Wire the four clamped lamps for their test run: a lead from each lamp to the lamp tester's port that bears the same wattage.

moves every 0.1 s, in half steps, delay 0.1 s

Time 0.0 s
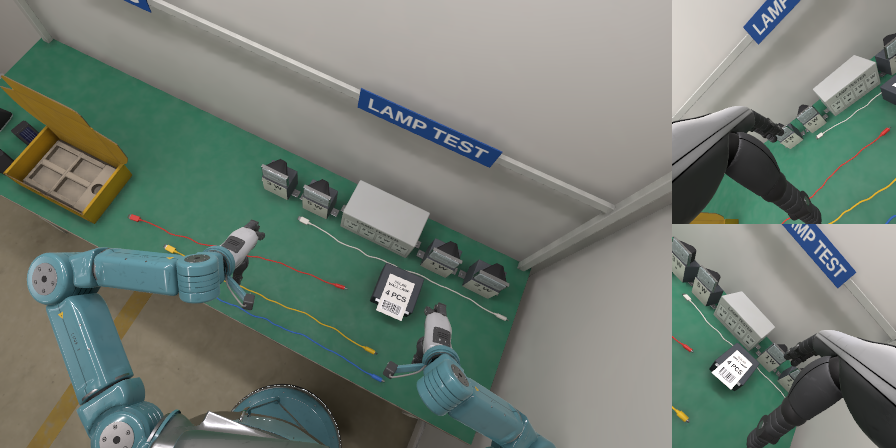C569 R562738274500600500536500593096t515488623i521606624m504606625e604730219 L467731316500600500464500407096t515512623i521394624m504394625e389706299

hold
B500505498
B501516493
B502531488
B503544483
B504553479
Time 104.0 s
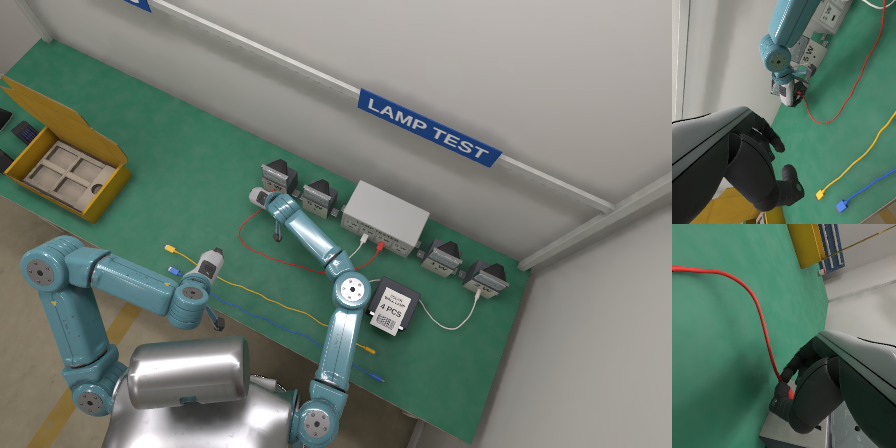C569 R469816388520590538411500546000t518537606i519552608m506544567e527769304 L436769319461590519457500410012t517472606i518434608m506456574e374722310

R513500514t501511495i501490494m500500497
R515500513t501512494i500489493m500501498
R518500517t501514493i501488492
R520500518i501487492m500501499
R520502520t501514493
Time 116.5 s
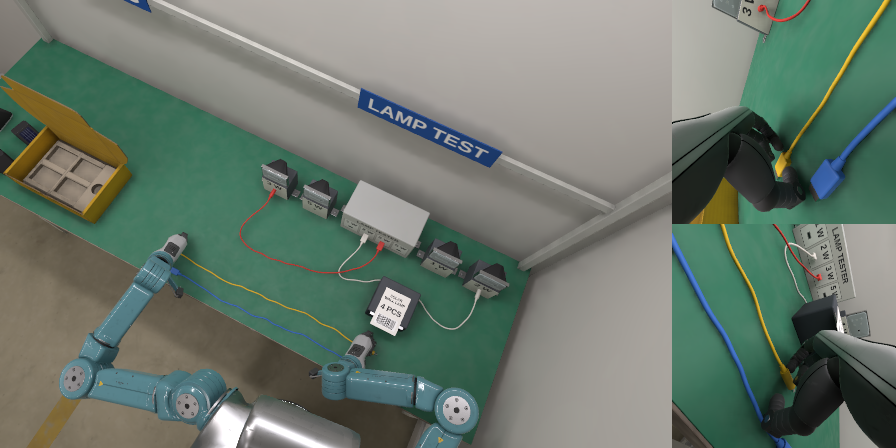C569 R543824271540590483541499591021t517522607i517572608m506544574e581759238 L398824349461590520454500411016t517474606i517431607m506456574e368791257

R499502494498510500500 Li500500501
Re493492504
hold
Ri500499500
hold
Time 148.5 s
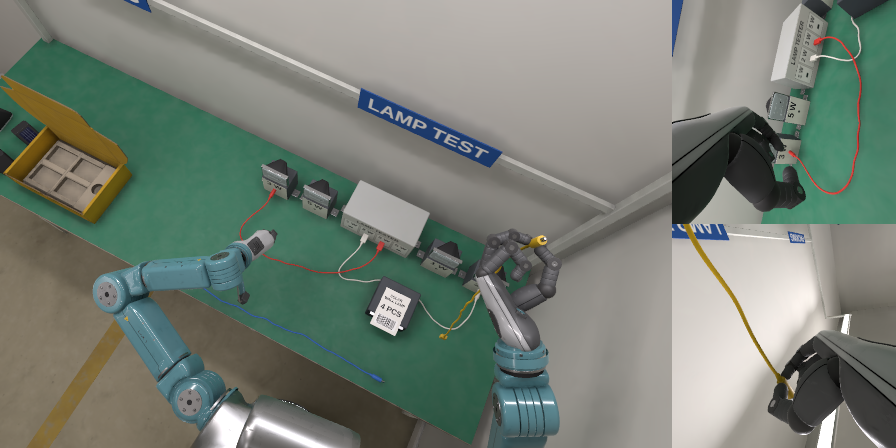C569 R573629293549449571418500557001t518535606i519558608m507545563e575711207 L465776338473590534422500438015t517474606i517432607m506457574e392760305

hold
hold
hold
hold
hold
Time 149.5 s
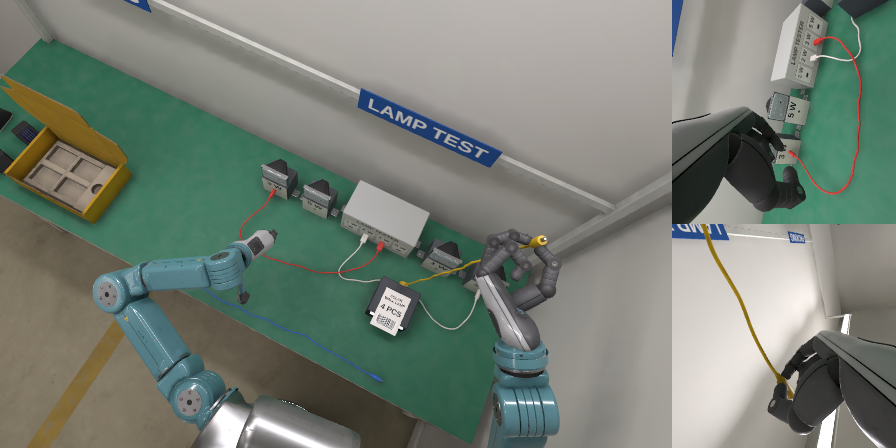C569 R573629293549449571418500557001t518535606i519558608m507545563e575711207 L465776338473590534422500438015t517474606i517432607m506457574e392760305

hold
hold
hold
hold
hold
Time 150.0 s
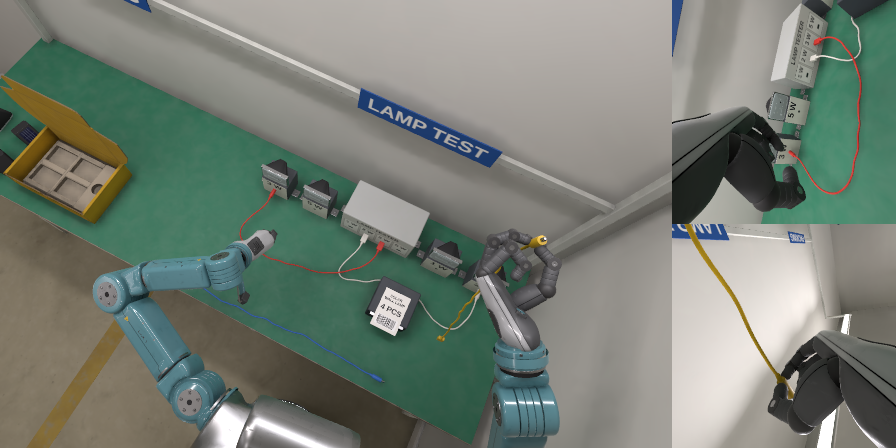C569 R573629293549449571418500557001t518535606i519558608m507545563e575711207 L465776338473590534422500438015t517474606i517432607m506457574e392760305

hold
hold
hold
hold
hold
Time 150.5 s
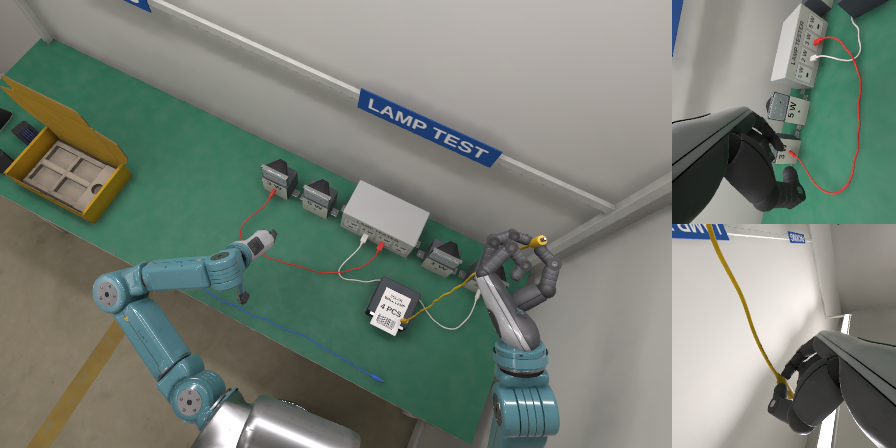C569 R573629293549449571418500557001t518535606i519558608m507545563e575711207 L465776338473590534422500438015t517474606i517432607m506457574e392760305

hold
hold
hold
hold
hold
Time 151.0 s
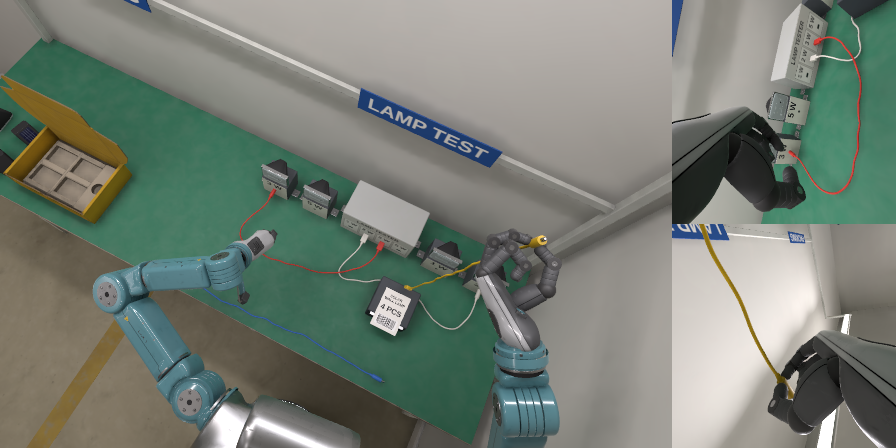C569 R573629293549449571418500557001t518535606i519558608m507545563e575711207 L465776338473590534422500438015t517474606i517432607m506457574e392760305

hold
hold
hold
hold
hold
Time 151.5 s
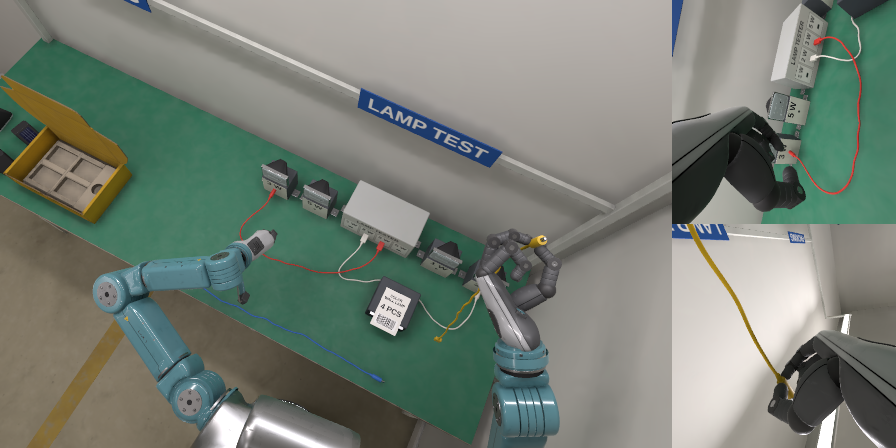C569 R573629293549449571418500557001t518535606i519558608m507545563e575711207 L465776338473590534422500438015t517474606i517432607m506457574e392760305

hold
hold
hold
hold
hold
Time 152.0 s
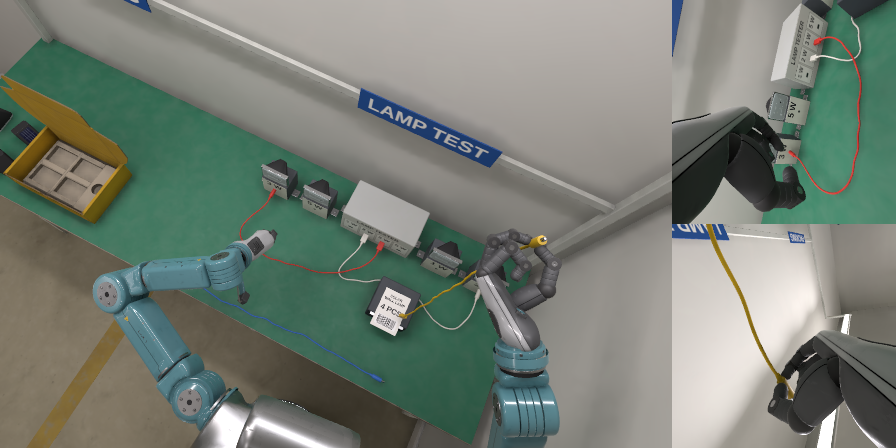C569 R573629293549449571418500557001t518535606i519558608m507545563e575711207 L465776338473590534422500438015t517474606i517432607m506457574e392760305

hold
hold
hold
B501503507
B504510521
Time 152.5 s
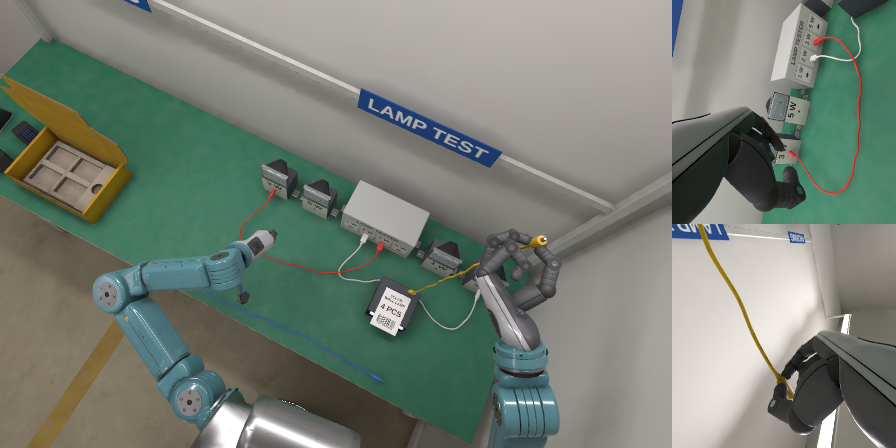C569 R572629293549449571417500556001t518535606i519558608m507545563e575711208 L464776338473590534422500437015t517474606i517432607m506457574e391760304

B508518538
B511524553
B512527561
B511528562
B510526556
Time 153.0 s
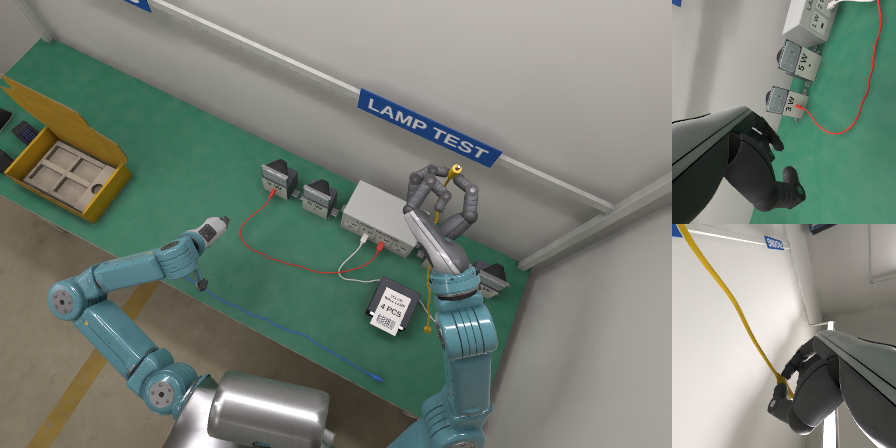C569 R544629321536450579409500541001t518535606i519558608m507545563e564711233 L430777346467590528434500425015t517474606i517432607m506457574e368760301

B508520545
B506513529
hold
hold
hold
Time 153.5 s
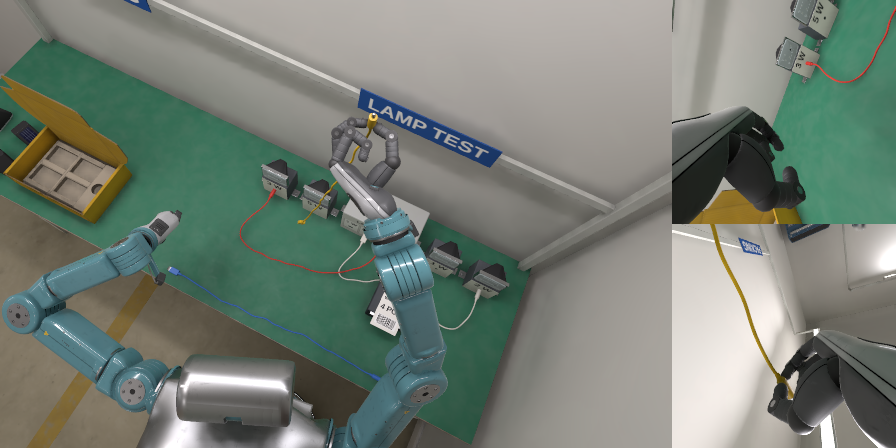C569 R523629336526449582405500530001t518535606i519558608m507545563e550711255 L406776348465590524443500418015t517474606i517432607m506457574e346760294

R500500500
hold
hold
hold
hold
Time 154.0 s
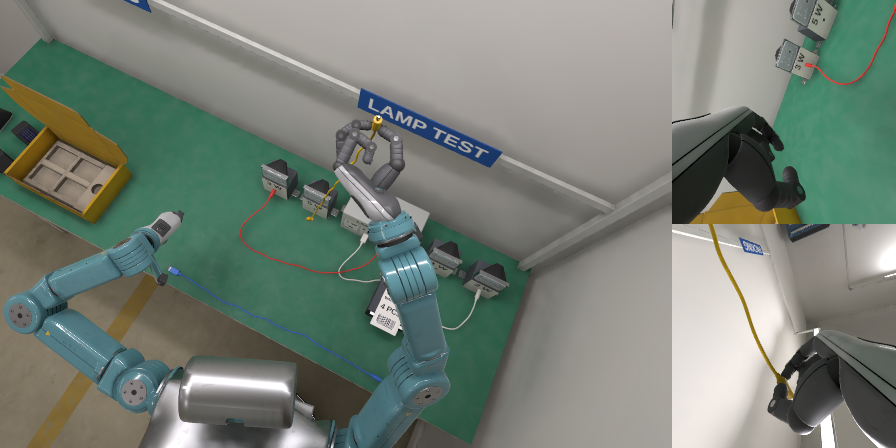C569 R523629335526449582405500530001t518535606i519558608m507545563e550711254 L406776348464590524443500418015t517474606i517432607m506457574e347760294

hold
hold
hold
hold
hold
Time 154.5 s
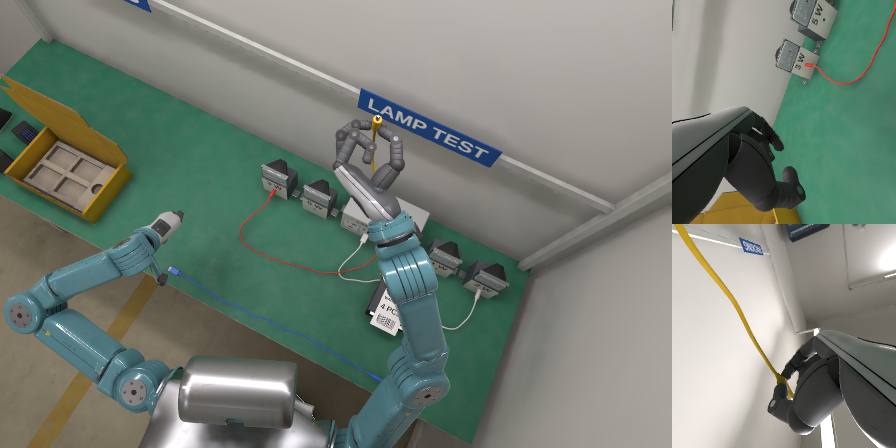C569 R523629336526449582405500530001t518535606i519558608m507545563e550711254 L406776348464590524443500418015t517474606i517432607m506457574e347760294

hold
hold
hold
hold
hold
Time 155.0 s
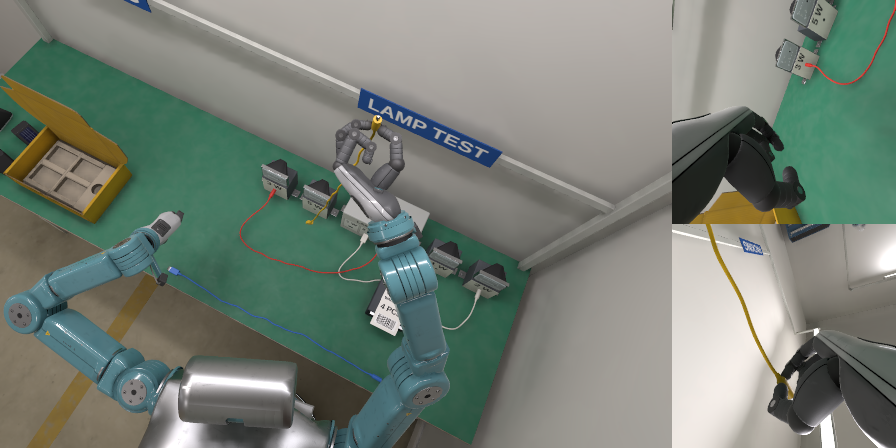C569 R523629336526449582405500530001t518535606i519558608m507545563e550711254 L406776348464590524443500418015t517474606i517432607m506457574e347760294

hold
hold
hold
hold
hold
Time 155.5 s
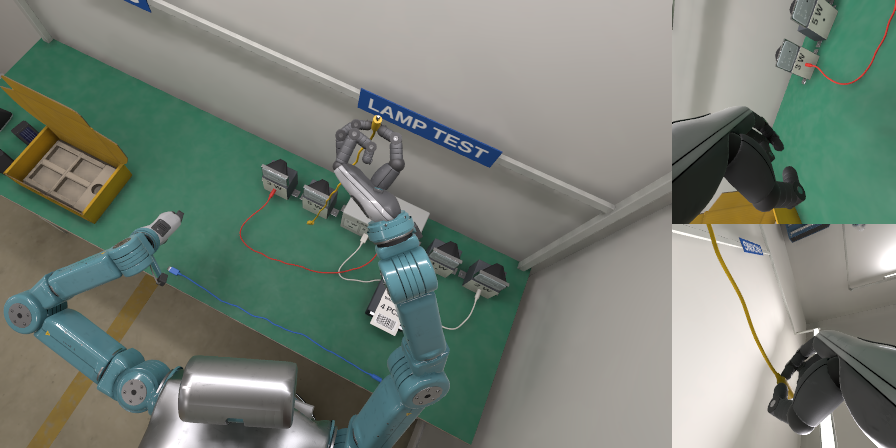C569 R523629336526449582405500530001t518535606i519558608m507545563e550711254 L406776348464590524443500418015t517474606i517432607m506457574e347760294

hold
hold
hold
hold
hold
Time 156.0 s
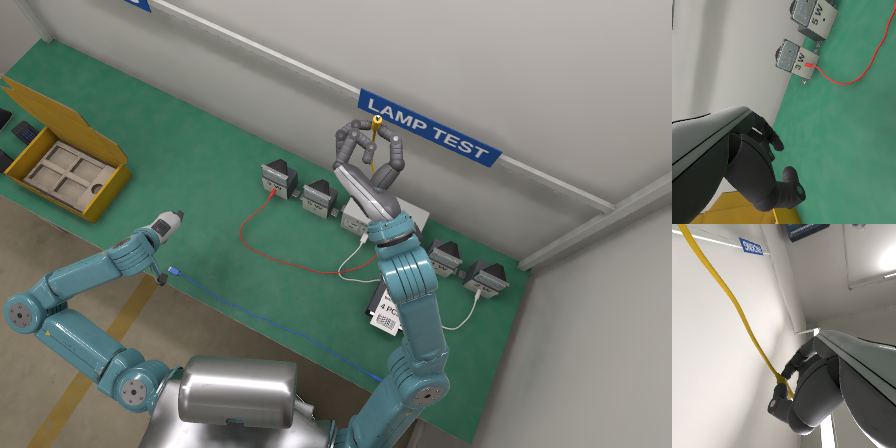C569 R523629336526449582405500530001t518535606i519558608m507545563e550711254 L406776348464590524443500418015t517474606i517432607m506457574e347760294

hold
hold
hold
R501502494500496500500
R501504485498494500500
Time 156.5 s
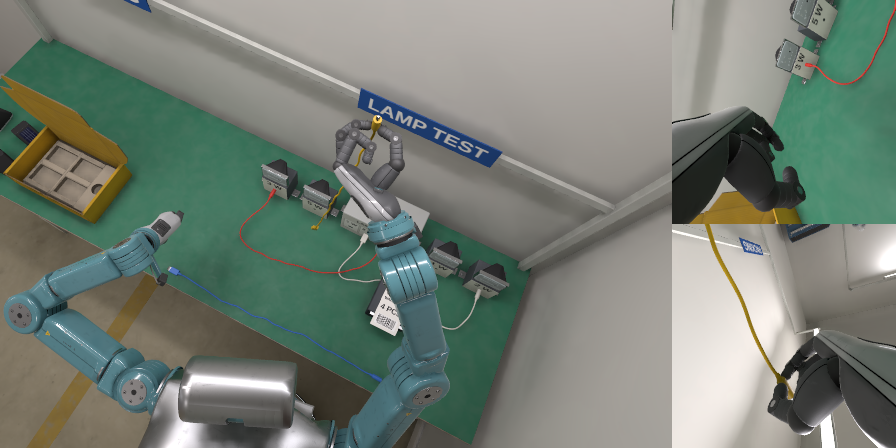C569 R523629335525449582404500529001t518535606i519558608m507545563e551711254 L406776348464590524443500418015t517474606i517432607m506457574e347760294

R501508475498490500500
R500512469496484499500
R501514463496480499500
R501516453496478501500t501504499
R501518445494474501500t501503500
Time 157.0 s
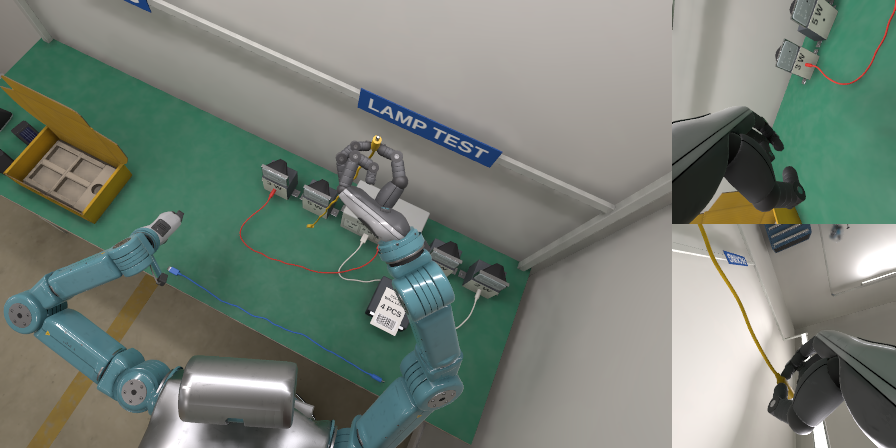C569 R523632326513452587401501515001t518535606i519558608m507545563e559715253 L406776348464590524443500418015t517474606i517432607m506457574e347760294

R502520440492470500500t501504499i501495497
R502522440494470499500t501505498
R500522441494470499500t501506497i501494496
R500520441494470499500t500507497i501493496e531520490
R500520441494470499500t500508497
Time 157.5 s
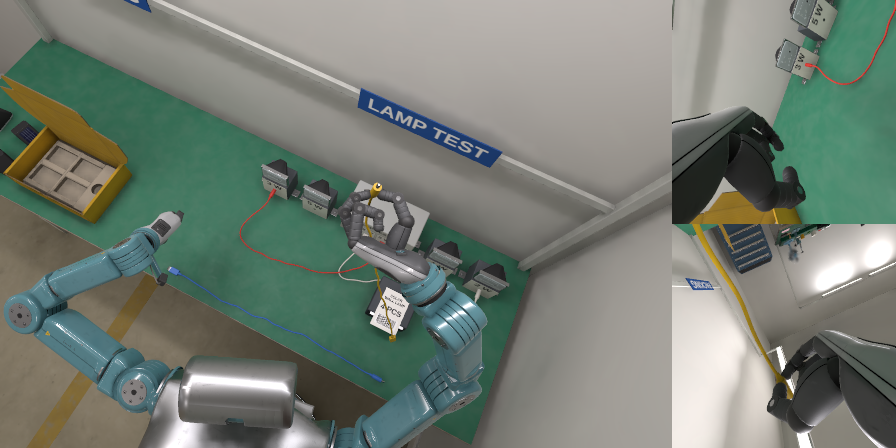C569 R522638312492457590400501491001t519535607i519558607m507545563e567720251 L406776348464590524443500418015t517474606i517432607m506457574e347760294

R501518445494472499500t500508496i501492495
R501518453494474499500
R500514461494478499500
R499512467496484499500
R499508476498488500500t500507497i501493496
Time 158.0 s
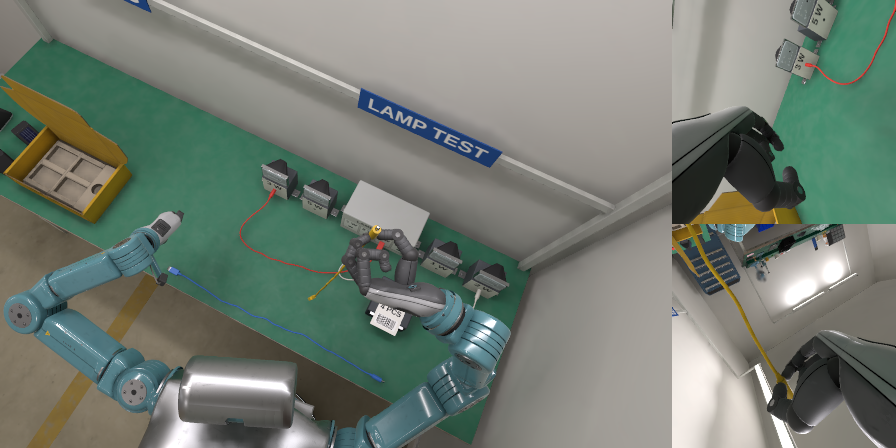C569 R521643298470462588405500468001t519536607i518558607m507545563e573725250 L406776348464590524443500418015t517474606i517432607m506457574e347760294

R501506484498490500500t500504498i501496498
R500504492t500503498
hold
hold
hold
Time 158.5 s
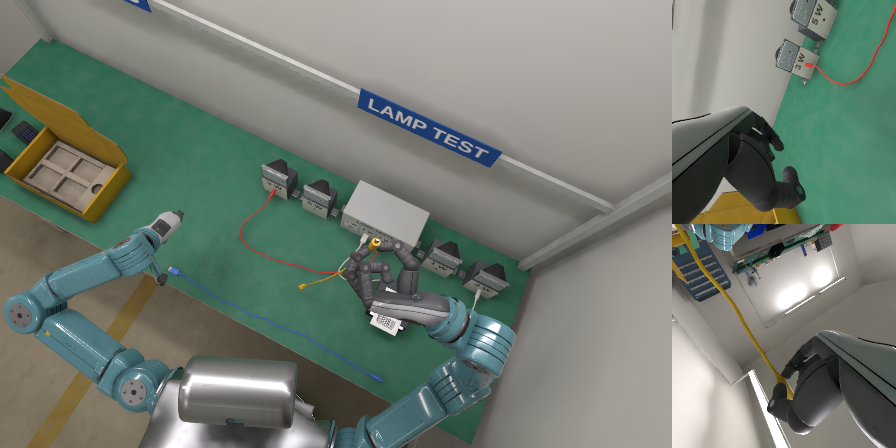C569 R521644296466463586407500464001t519535606i519558607m507545563e574726250 L406776348464590524443500418015t517474606i517432607m506457574e347760294

hold
hold
hold
hold
hold
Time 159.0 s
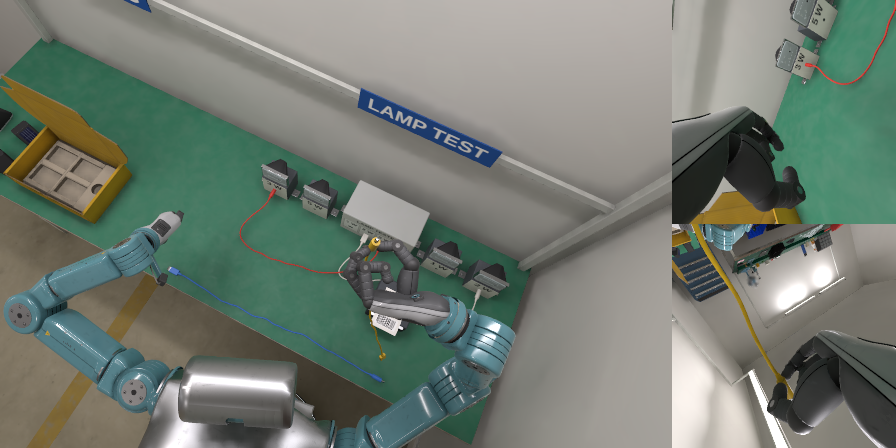C569 R521644296466463587407500464001t519535606i519558607m507545563e574726250 L406776348464590524443500418015t517474606i517432607m506457574e347760294

hold
hold
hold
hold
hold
